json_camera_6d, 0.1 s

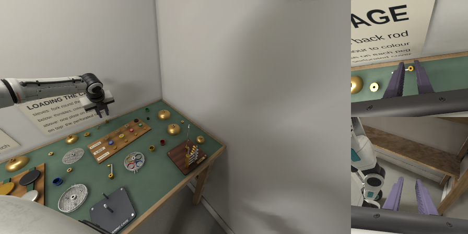R 213 496 434, -78 7 63, 49 -56 67, 30. L -404 -16 701, -30 44 85, 78 -40 48, 24. Base. Camera 1362, 0 -77 -64
{"right": {"position": [0.213, 0.496, 0.434], "rotation": [-0.398, -0.827, -0.396, 0.490, -0.557, 0.670], "gripper": 0.030}, "left": {"position": [-0.404, -0.016, 0.701], "rotation": [-0.550, -0.806, 0.220, 0.779, -0.399, 0.484], "gripper": 0.024}, "base": [0.000, 0.000, 0.000]}

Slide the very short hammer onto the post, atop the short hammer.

{"right": {"position": [0.212, 0.496, 0.434], "rotation": [-0.398, -0.827, -0.396, 0.490, -0.557, 0.670], "gripper": 0.030}, "left": {"position": [-0.404, -0.010, 0.707], "rotation": [-0.550, -0.806, 0.219, 0.779, -0.400, 0.483], "gripper": 0.024}, "base": [0.000, 0.000, 0.000]}
